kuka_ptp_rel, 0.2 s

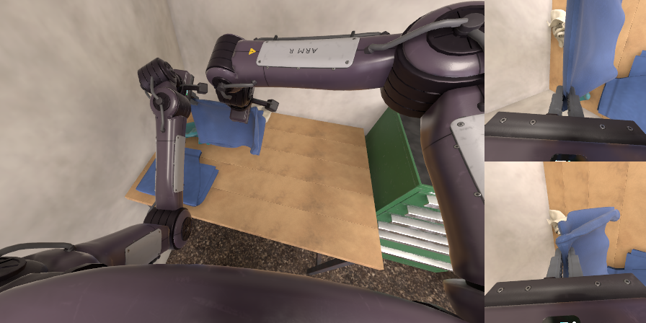R joints 109 -3 -111 76 -71 -16 87, 630 43 1109, 64 -10 -77, -76 12 -64, 9. L joints 30 -6 2 100 27 -90 53, 658 227 1108, 64 -10 -77, -76 12 -64, 8. Torso joints 812. Base. Head 6 54. Camera 131 9 1513, 58 6 -82, 10 -100 0

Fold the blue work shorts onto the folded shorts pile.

R: PTP_REL {A1 -0.04, A2 0.12, A3 -0.04, A4 -0.02, A5 0.12, A6 0.01, A7 -0.12}
R: GRIP(5.2)
L: PTP_REL {A1 0.07, A2 0.02, A3 -0.13, A4 -0.17, A5 0.02, A6 0.07, A7 0.09}
L: GRIP(6.5)
SET_base({forward 1.1, left 52.0, turn_left -0.06})
